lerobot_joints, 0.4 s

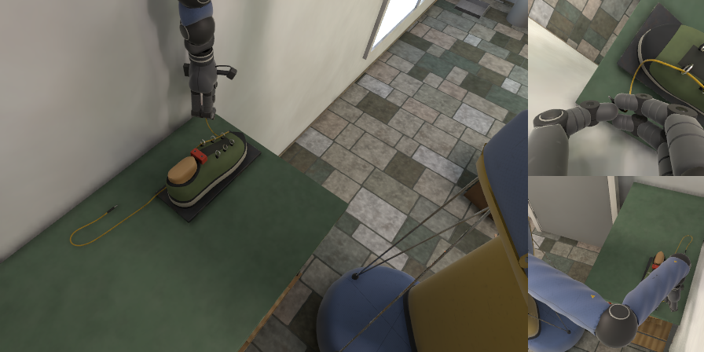R joints 99 54 -124 98 -63 1 48, 735 -451 88, 0 1 -100, 10 100 1, 0, tips 0 -9 158, 15 7 160, -15 6 159. Torso joints 824. Base. Camera 585 218 792, -2 -54 -84, -100 -4 5
{"j1.pos": 99.1, "j2.pos": 54.2, "j3.pos": -124.2, "j4.pos": 98.3, "j5.pos": -62.6, "j6.pos": 1.5, "j7.pos": 48.4, "grip.pos": 0, "thumb_x.pos": 0.0, "thumb_y.pos": -9.0, "thumb_z.pos": 158.0, "index_x.pos": 15.2, "index_y.pos": 7.1, "index_z.pos": 159.5, "middle_x.pos": -15.2, "middle_y.pos": 5.7, "middle_z.pos": 159.3, "t1.pos": 824.5, "forward.pos": 0.0, "left.pos": 0.0, "turn_left.pos": 0.0}

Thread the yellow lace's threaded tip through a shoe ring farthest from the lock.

{"j1.pos": 95.7, "j2.pos": 50.0, "j3.pos": -124.4, "j4.pos": 93.5, "j5.pos": -59.4, "j6.pos": 1.9, "j7.pos": 51.2, "grip.pos": 0, "thumb_x.pos": 0.0, "thumb_y.pos": -8.0, "thumb_z.pos": 157.2, "index_x.pos": 15.2, "index_y.pos": 5.2, "index_z.pos": 158.7, "middle_x.pos": -15.2, "middle_y.pos": 4.9, "middle_z.pos": 158.6, "t1.pos": 822.1, "forward.pos": 0.0, "left.pos": 0.0, "turn_left.pos": 0.0}
